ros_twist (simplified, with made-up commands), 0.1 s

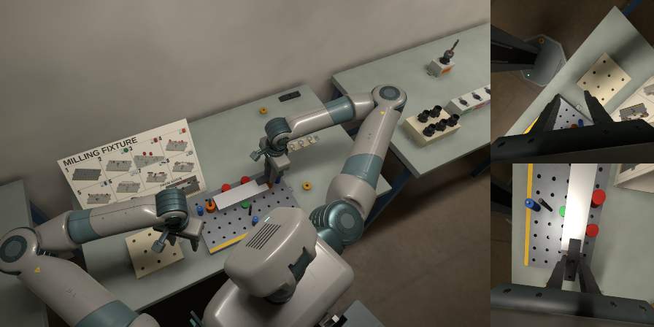R 384 -350 94, 0 0 -100, 97 -26 0, 28. L 354 47 159, 0 0 -100, 82 57 0, 60. Base. Camera -5 166 1136, 39 -39 -83, -66 -75 4

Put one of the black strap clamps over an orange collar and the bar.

right_twist: {linear: {x: 0.000, y: -0.004, z: -0.014}, angular: {x: 0.00, y: 0.00, z: 0.00}}
right_gripper: {position: 0.018}
left_twist: {linear: {x: 0.000, y: 0.000, z: 0.000}, angular: {x: 0.00, y: 0.00, z: 0.00}}
left_gripper: {position: 0.060}
cmd_vel: {linear: {x: 0.000, y: 0.000}, angular: {z: 0.00}}
